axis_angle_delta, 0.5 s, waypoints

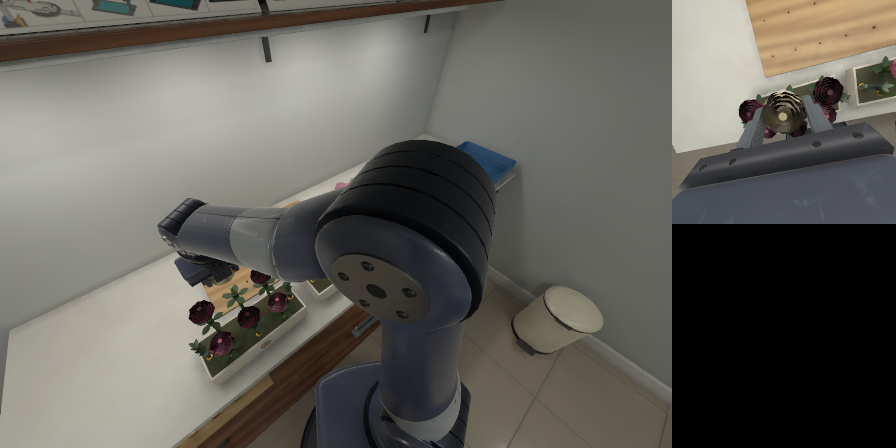R 354 371 287, 25 17 -95, 57 -82 0, 53. Base. Camera 20 145 774, 69 -8 -72, -11 -99 0

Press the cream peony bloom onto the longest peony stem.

position: 0.0 0.0 -3.6; gripper: 4.3
base: 0.0 0.0 0.0
